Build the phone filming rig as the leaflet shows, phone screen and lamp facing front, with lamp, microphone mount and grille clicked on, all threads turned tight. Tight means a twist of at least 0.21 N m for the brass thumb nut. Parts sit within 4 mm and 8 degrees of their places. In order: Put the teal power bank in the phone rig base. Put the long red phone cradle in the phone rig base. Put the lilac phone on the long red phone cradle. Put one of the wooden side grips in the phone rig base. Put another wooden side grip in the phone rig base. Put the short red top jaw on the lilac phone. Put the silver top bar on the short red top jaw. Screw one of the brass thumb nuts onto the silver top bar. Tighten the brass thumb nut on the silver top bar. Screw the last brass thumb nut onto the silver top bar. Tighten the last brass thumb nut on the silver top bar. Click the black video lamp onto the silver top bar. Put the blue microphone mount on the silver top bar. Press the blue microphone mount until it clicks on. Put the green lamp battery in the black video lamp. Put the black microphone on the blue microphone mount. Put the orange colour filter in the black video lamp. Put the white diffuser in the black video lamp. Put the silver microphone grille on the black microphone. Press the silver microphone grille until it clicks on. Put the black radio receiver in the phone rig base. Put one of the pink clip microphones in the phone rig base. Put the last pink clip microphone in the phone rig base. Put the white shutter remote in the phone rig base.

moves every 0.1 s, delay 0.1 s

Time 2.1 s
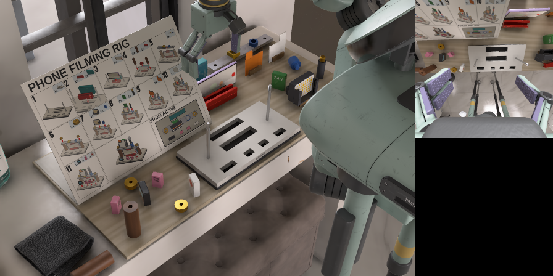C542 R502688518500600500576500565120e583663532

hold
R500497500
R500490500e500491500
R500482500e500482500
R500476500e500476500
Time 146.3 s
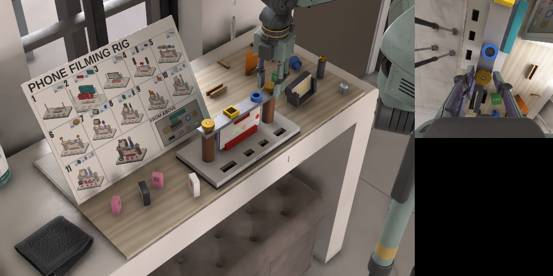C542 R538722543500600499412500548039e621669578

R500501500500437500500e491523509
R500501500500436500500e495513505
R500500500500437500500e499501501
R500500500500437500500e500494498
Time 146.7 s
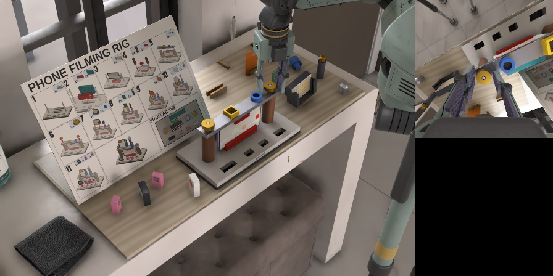C542 R538722543500600499408500462039e618678582

R500500500500437500500e499500500
R500499500500437500500e500501501
R500500500500437500500e500499500
R500500500500438500500e501498500
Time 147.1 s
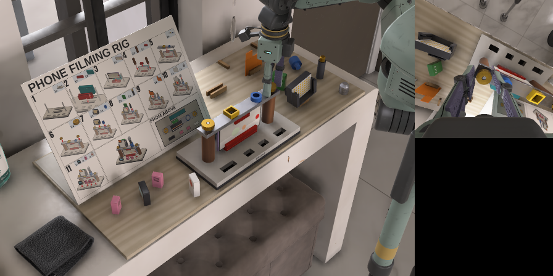C542 R538722543501600499471500404039e617678582

R500500500500436500500e501499500
R500500500500438500500e501501501
R500500500500436500500e500502501
R500500500500438500500e501499500
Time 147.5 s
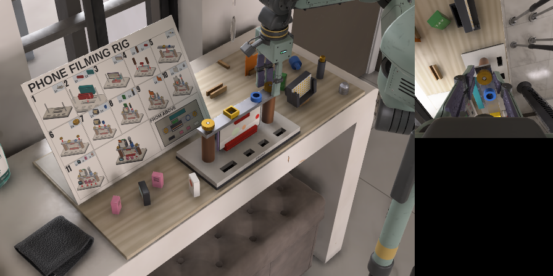C542 R538722543501600500556500417039e617678581

R500500500500436500500e500500500
R500500500500437500500e500502501
R500500500500437500500e501498499
R500500500500438500500e502497499
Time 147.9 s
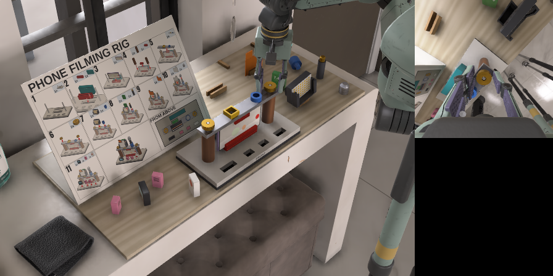C542 R538722543500600501600500493039e617678582

R500500500500438500500e501501500
R500500498499437500500e500501500
R500500500500437500500e500501500
R500500500500438500500e500500500
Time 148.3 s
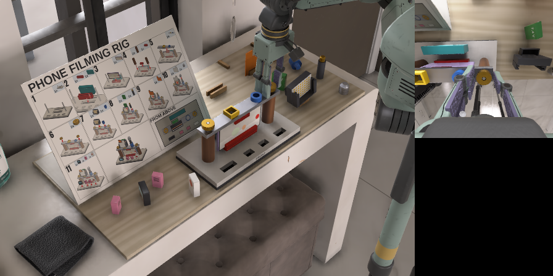C542 R538722543500600500568500573039e618678581

R500500500500441500481
R500500500500462500500
R500500499500488500500
R500500500500521500500e503486495
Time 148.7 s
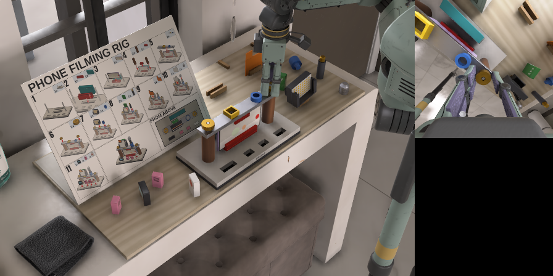C542 R538722543499600500508500600031e617682583

R500500501500546500500
R500500501500559500500
R500500500500561500500
R500500500500562500490e505481492
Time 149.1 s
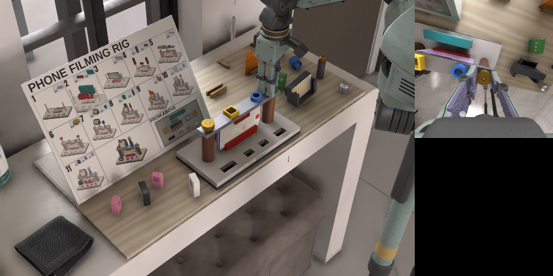C542 R538722543500600500556500583027e619674580

R500500500500561500500e501494497
R500500500500561500500e500498499
R500500500500562500500e499500500
R500500500500561500500e498503502
